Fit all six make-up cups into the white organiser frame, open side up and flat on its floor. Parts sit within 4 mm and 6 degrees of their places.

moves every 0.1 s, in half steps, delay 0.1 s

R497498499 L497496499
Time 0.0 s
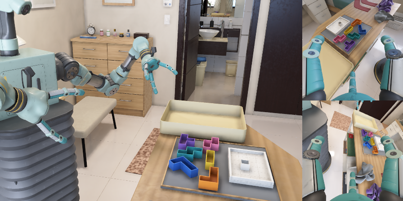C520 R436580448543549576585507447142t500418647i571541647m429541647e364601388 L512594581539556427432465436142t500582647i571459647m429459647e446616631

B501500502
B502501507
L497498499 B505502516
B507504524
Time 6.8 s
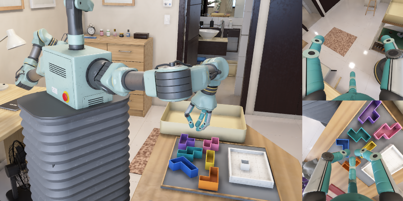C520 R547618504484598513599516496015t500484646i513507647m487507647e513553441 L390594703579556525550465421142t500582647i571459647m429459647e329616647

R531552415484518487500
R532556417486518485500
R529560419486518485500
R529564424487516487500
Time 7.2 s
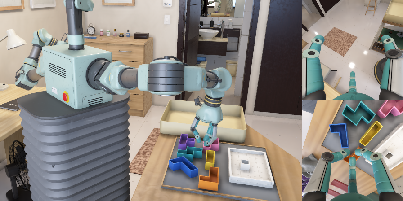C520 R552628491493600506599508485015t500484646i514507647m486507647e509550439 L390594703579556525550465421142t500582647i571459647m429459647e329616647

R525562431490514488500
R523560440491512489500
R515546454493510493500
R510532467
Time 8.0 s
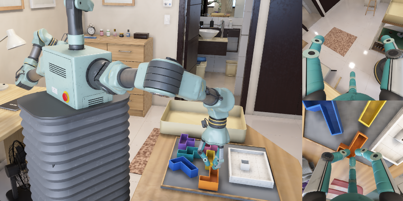C520 R557640478500600500597500476015t500484646i514507647m486507647e508551438 L390594703579556525550465421142t500582647i571459647m429459647e329616647

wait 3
R496496498e499506498
hold
hold
R499496498
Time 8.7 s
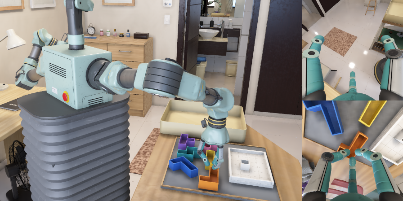C520 R556640478500600500597500476015t500484646i514507647m486507647e507551438 L390594703579556525550465421142t500582647i571459647m429459647e329616647

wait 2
R497512499
R496528498
R493546497500498500500
R493554497
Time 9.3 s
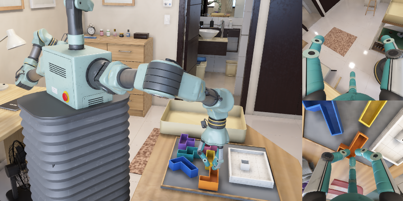C520 R556641479500600500597500476015t500484646i514507647m486507647e508552438 L390594703579556525550465421142t500582647i571459647m429459647e329616647

R496552498
R497544499
R497528499
hold
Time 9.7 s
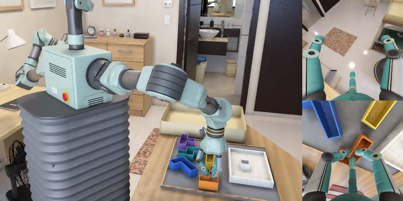C520 R556650478500600500597500477015t500484646i514507647m486507647e510555439 L390594703579556525550465421142t500582647i571459647m429459647e329616647

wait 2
R499498498
hold
Rt500505500i495498500m505498500
hold
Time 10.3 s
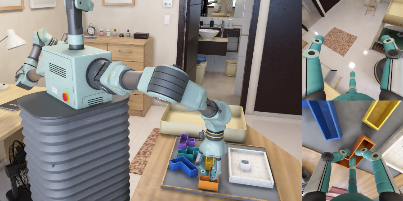C520 R556651478500600500597500477015t500484646i514507647m486507647e511555439 L390594703579556525550465421142t500582647i571459647m429459647e329616647

Rt500505500i495497500m505497500
Rt500505500i495497500m505497500
Rt500500499i497498500m505497500
Rt500502499i498498499m503498499
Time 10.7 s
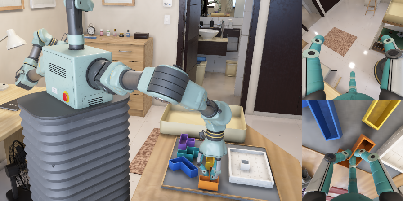C520 R556651478500600500597500477005t500489647i509505648m491505648e511555439 L390594703579556525550465421142t500582647i571459647m429459647e329616647

Rt500507496i491494494m508494494
Rt500514493i485491489m514491489
Rt500517491i482489487m517489487
hold
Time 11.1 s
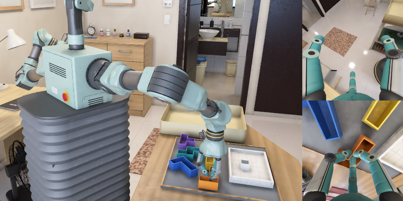C520 R556651478500600500597500477000t500490646i506504646m494504646e511555439 L390594702579556525550465421142t500582647i571459647m429459647e329616647

R499490498i484489488
R499476498
R500452500i484488488m515488488
R500424500499502498500e476476492
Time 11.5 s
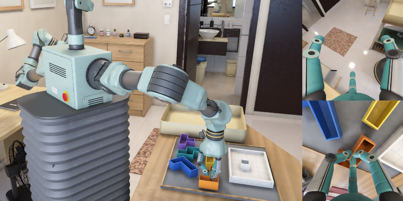C520 R556650478500600500597500477000t500491646i506504646m494504646e510554439 L390594702579556525550465421142t500582647i571459647m429459647e329616647

R507416507499520498500
R522428519500550500500
R537454531500580500500
R548476540500602500500
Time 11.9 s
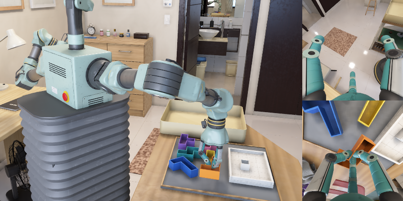C520 R558638480500600500593500464000t500491646i506504646m494504646e509552439 L390594702579556525550465421142t500582647i571459647m429459647e329616647

R553490544500612500500
R556496545500616500500e555556526
R555498548500616500500
R555498548502616499500i485487489
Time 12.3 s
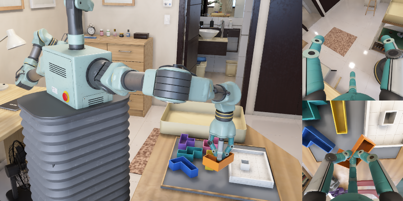C520 R565637486500600500563500422000t500491646i506504646m494504646e515557441 L391594703579556525550465421142t500582647i571459647m429459647e329616647

R554498546501616497500
R554498546499616498500
R554496546499616498500m514487488
R555498548500618500500
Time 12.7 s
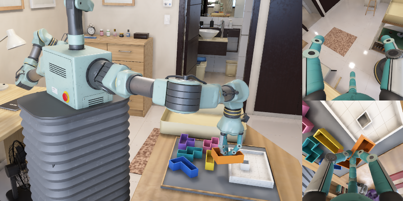C520 R574637493500600500505500400000t500490646i506504646m494504646e523566446 L390594702579556525550465421142t500582647i571459647m429459647e329616647

R554498546502618499500
R554498546502618499500
R552498547499616498500
R552496547499616498500
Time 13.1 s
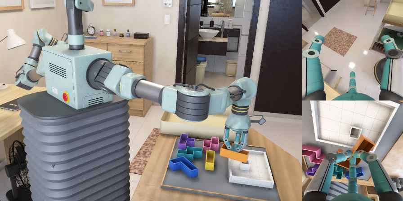C520 R584637502500600500437500422000t500490646i506504646m494504646e533577455 L390594703579556525550465421142t500582647i571459647m429459647e329616647

R552498547499616498500
R554496546500616500500
R553498544500612500500i486487489m514487489
R549500542500606500500
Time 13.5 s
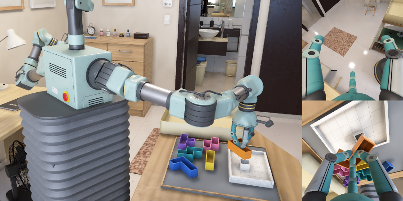C520 R593637509500600500403500474000t500490646i506504646m494504646e540584465 L390594703579556525550465421142t500582647i571459647m429459647e329616647

R539508534499588498500
R527520523499560498500
R513522513499534498500
R505518504
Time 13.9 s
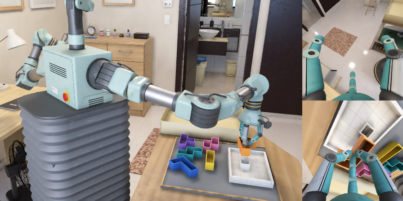C520 R599638514500600500402500518000t500490646i506504646m494504646e544587472 L390594703579556525550465421142t500582647i571459647m429459647e329616647

hold
hold
hold
Rt500516491i487487489m513487489
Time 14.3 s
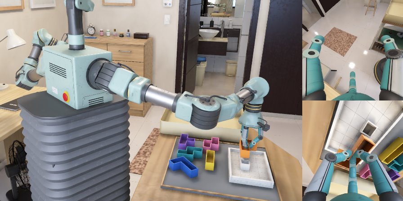C520 R600641515500600499403500524000t500490646i506504646m494504646e544589473 L390594703579556525550465421142t500582647i571459647m429459647e329616647

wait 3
R500500500501498497500
R500504500
R500508500
R499510498
R499512498t500517490i488486489m512487490
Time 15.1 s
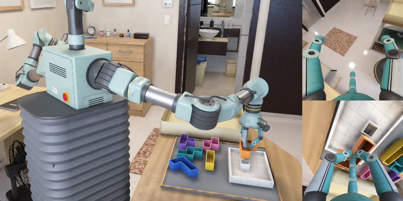C520 R600641515501600499403501523000t500490646i506504646m494504646e544589473 L390594703579556525550465421142t500582647i571459647m429459647e329616647

R498514497
R498514497
R498512497t500515491i483490487m517490487
R498512497
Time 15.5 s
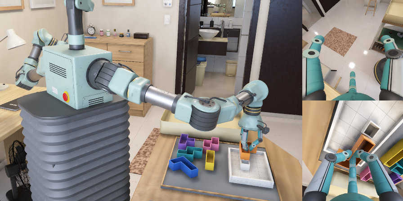C520 R600644515501600499403501523000t500490646i506503646m494503646e543590473 L390594703579556525550465421142t500582647i571459647m429459647e329616647

R498512497
R499514498
R497514499
R498514501502498499500
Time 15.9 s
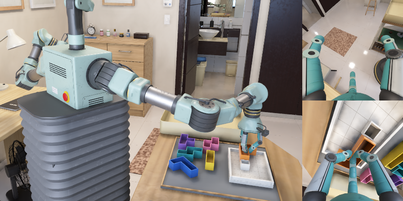C520 R600646515501600499403501523000t500491646i506504646m494504646e543591472 L390594703579556525550465421142t500582647i571459647m429459647e329616647

R498512501
R498510501
hold
hold
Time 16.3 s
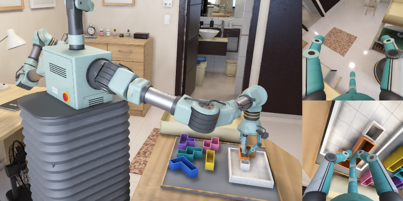C520 R600649515502600500403502522000t500491646i506504646m494504646e543592473 L390594702579556525550465421142t500582647i571459647m429459647e329616647

hold
Rt500508496i490494494m510494494
R499498498t500501500i499499500m501499500
R499496498t500499500i501501500m499501500
R499492498t500498500i502501500m498501500
R499482498t500497499i503501499m497501499
R497466499498498501500t500495500i505502500m495502500
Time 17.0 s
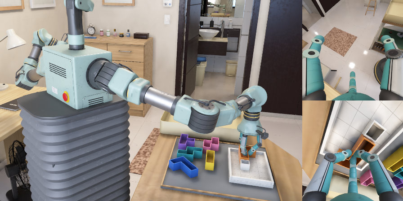C520 R600649515502600500403502522005t500488647i508506646m492506646e543592473 L390594703579556525550465421142t500582647i571459647m429459647e329616647

R491444504499488503500i505502500m495502500
R479432509499474503500t500498500
R460444519499446503500i503501500m497501500
R442468528499420503500
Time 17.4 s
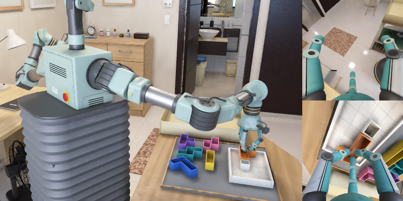C520 R599641516501600500401501515014t500484646i512508646m488508646e544588472 L390594703579556525550465421142t500582647i571459647m429459647e329616647

R428490535499402503500
R423498539501394502500
R421500540500390500500
R421502540500390500500
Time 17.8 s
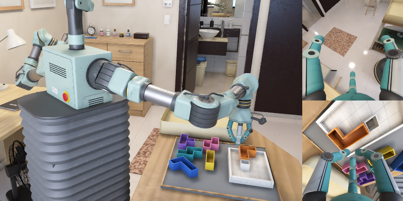C520 R590638521500600499404500471016t500484646i514508646m486508646e542586469 L390594703579556525550465421142t500582647i571459647m429459647e329616647

R421502540500390500500
R422502541501390502500
R422502541501390502500
R421502540499390503500
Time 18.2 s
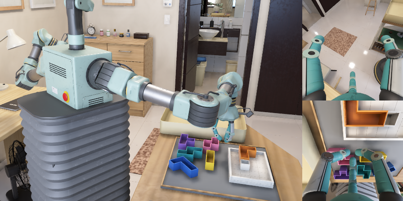C520 R576639528501600499444500417016t500484646i514508646m486508646e541585467 L390594703579556525550465421142t500582647i571459647m429459647e329616647

R421502540501390502500
R421502540501390502500
R422500541501388502500
R422500541500388500500
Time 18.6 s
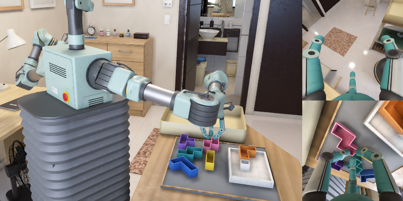C520 R564640535500600500501500400016t500484646i514508646m486508646e542585469 L390594703579556525550465421142t500582647i571459647m429459647e329616647

R422500541500390500500
R423502539500390500500
R423502539499390503500
R423502539499390503500
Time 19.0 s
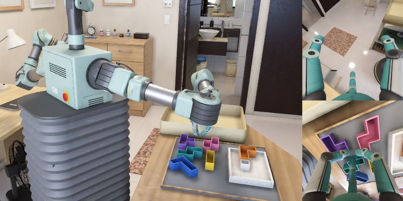C520 R553640541501600500552499415016t500484646i514508646m486508646e544585472 L390594703579556525550465421142t500582647i571459647m429459647e329616647

R426506536499396503500
R434510534500406500500
R450518523500430500500
R467522515500454500500
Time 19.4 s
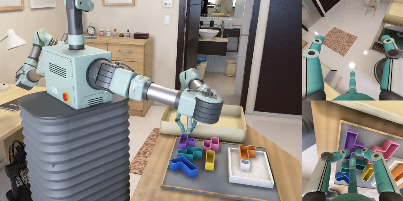C520 R540641548500600499593499463016t500484646i514508646m486508646e547587479 L390594703579556525550465421142t500582647i571459647m429459647e329616647

R483518506
R491510501501490502500
hold
hold
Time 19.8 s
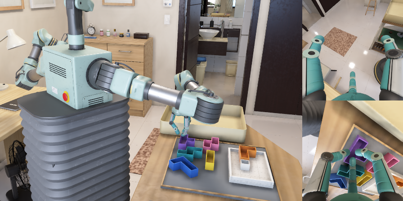C520 R537644550500600499597500477016t500484646i514508646m486508646e548588481 L390594703579556525550465421142t500582647i571459647m429459647e329616647

R501498497
hold
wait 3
R501498497
hold
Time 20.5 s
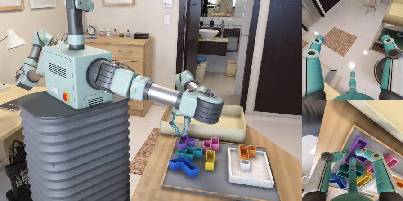C520 R537644550500600500597500477016t500484646i514508646m486508646e548588481 L390594703579556525550465421142t500582647i571459647m429459647e329616647

hold
R501508497
R499516496
R499528496
R499532496
R501532497
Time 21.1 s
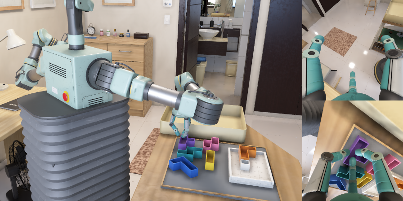C520 R537646549500600500597500477016t500484646i514508646m486508646e547589480 L390594703579556525550465421142t500582647i571459647m429459647e329616647

R499526498
R499518498
hold
hold
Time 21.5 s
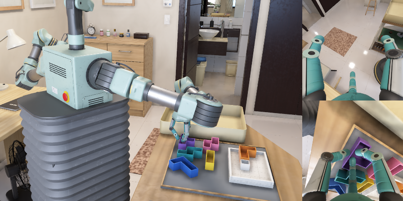C520 R537651549500600500597500477016t500484646i514508646m486508646e547591480 L390594703579556525550465421142t500582647i571459647m429459647e329616647

hold
hold
Rt500504500i497498500m503498500
hold
Rt500504500i497498500m503498500
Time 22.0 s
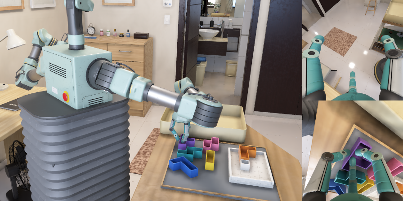C520 R537652549500600500597500477011t500487646i512507646m488507646e547591480 L390594703579556525550465421142t500582647i571459647m429459647e329616647

Rt500504500i496498500m504498500
Rt500504500
Rt500499500i496498500m504498500
Ri496497500m499500500
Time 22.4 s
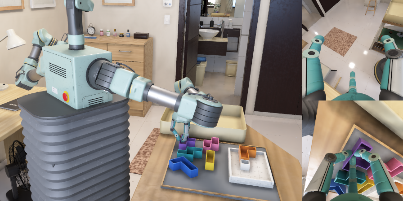C520 R537652549500600500597500477006t500489647i509506647m491506647e547591480 L390594703579556525550465421142t500582647i571459647m429459647e329616647

Ri496497500
Rt500504499i497498498m504497498
Rt500510496i491494494m512493494
Rt500515493i485491489m518490489
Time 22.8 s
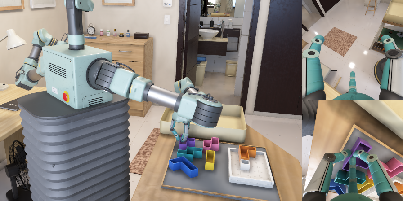C520 R537652549500600500597500477002t500489646i506504646m493505646e547591480 L390594703579556525550465421142t500582647i571459647m429459647e329616647

Rt500515491i483490487m517489488
R499490498t500515492i483489488
R499474498m517489488
R499450498500502500500i484489488
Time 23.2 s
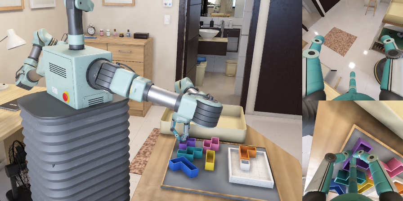C520 R537651549500600500597500477000t500490646i506504646m494504645e547591480 L390594703579556525550465421142t500582647i571459647m429459647e329616647

R501422497
R515410490500518500500
R536416479500540500500
R557440467500568500500
